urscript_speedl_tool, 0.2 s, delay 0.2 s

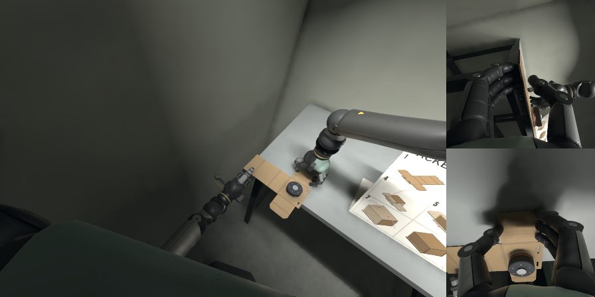R 354 670 393, 1 100 0, 73 -1 -68, 56, tips 0 -40 144, 23 31 146, 0 33 146, -23 33 146. L 115 689 417, 67 -1 74, 19 -97 -18, 25, tips 0 22 145, 23 -20 147, 0 -20 147, -23 -20 147. Base. Camera 687, 0 78 63, 100 0 0

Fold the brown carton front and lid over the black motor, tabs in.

speedl(in_tool([0.008, 0.002, 0.004, 0.00, 0.00, 0.00]), a=5) # right
rq_move(173) # right
set_thumb([0.000, 0.005, 0.000]) # right
set_index([0.000, -0.005, -0.002]) # right
set_middle([0.000, -0.007, -0.002]) # right
set_ring([0.000, -0.005, 0.000]) # right
speedl(in_tool([0.002, 0.007, 0.000, 0.00, 0.00, 0.00]), a=5) # left
rq_move(238) # left
set_thumb([0.000, -0.017, 0.005]) # left
set_index([0.000, 0.019, 0.000]) # left
set_middle([0.000, 0.019, 0.000]) # left
set_ring([0.000, 0.019, 0.000]) # left
set_base([0.000, 0.000, 0.00])
